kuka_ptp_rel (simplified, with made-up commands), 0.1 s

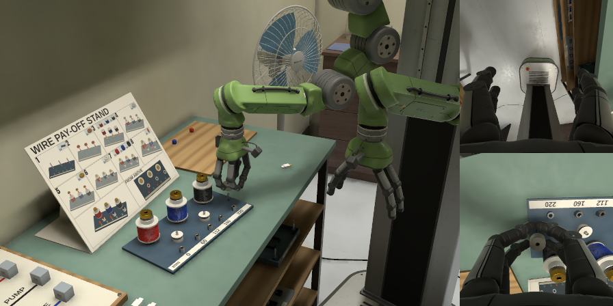R joints 24 -29 65 65 44 -126 14, 401 -346 70, -1 -1 -100, 99 11 -1, 0, tips 18 -8 144, 18 6 145, -18 22 146, -18 -19 146. L joints -28 -42 96 54 128 137 -114, 387 35 171, 0 0 -100, 0 -100 0, 126, tips 18 74 147, 18 -74 147, -18 -74 147, -18 74 147. Torso joints 754. Base. Camera 1255 439 748, -65 -61 -45, -67 74 -3

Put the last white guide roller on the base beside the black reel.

R: PTP_REL {A1 0.00, A2 0.10, A3 -0.14, A4 -0.07, A5 -0.11, A6 0.18, A7 -0.10}
R: SET_thumb({thumb_x 0.0, thumb_y 1.7, thumb_z -0.4})
R: SET_index({index_x 0.0, index_y -1.9, index_z -1.4})
R: SET_middle({middle_x 0.0, middle_y -2.4, middle_z -1.2})
R: SET_ring({ring_x 0.0, ring_y 2.2, ring_z -1.1})
